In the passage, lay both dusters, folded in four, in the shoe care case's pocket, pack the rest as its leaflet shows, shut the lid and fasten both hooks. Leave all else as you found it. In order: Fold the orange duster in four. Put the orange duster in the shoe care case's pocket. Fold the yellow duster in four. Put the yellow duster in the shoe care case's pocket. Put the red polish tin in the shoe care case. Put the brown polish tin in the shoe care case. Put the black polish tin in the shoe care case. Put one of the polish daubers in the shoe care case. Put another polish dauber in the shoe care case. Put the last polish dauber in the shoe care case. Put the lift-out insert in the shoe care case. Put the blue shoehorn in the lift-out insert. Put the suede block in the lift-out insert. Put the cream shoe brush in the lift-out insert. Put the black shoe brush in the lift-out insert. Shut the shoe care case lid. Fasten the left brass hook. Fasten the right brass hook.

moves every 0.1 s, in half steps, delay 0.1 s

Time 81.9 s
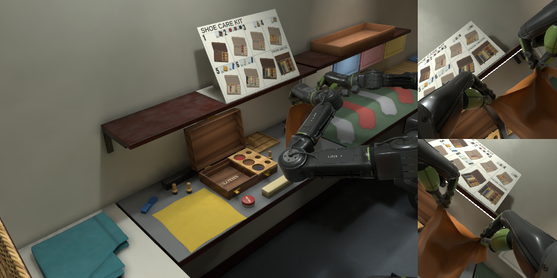C529 R606658626449576539440436547000t515537626i523549625m507547625r490543556l478542551e717652620 L577658601470577557536564432000t515456625i526453625m506451626r490457556l478458551e557667501

hold
hold
hold
hold
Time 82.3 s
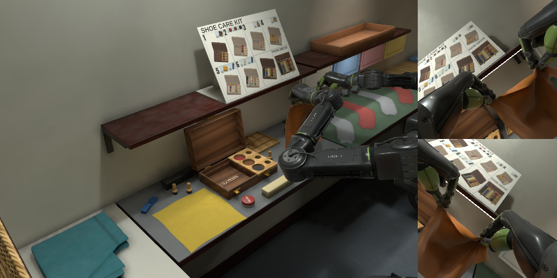C529 R606658626449576539440436547000t515537626i523549625m507547625r490543556l478542551e717652620 L577658601470577557536564432000t515456625i526453625m506451626r490457556l478458551e557667501

hold
hold
hold
hold
